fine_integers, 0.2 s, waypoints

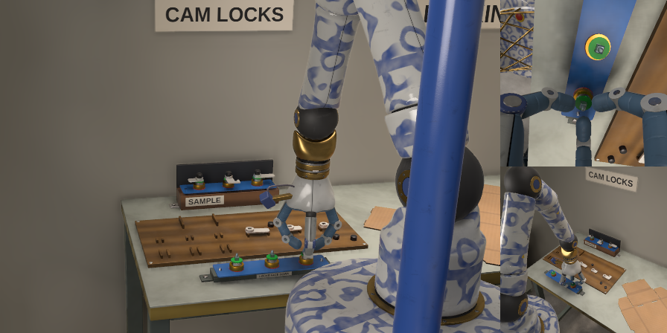R 391 -60 30, 1 0 -100, 81 -58 1, 22, tips 0 -19 132, 17 9 132, -17 10 132. Base. Camera -553 733 621, 77 -54 -33, -56 -83 3
39146,-5975,2967,27893,14329,108,2238,0,-1924,13230,1669,939,13231,-1664,954,13234,0,0,0

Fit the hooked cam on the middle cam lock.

40308,-7358,4947,27767,14451,-55,2177,0,-1918,13235,1681,957,13225,-1645,942,13227,21,-38,0
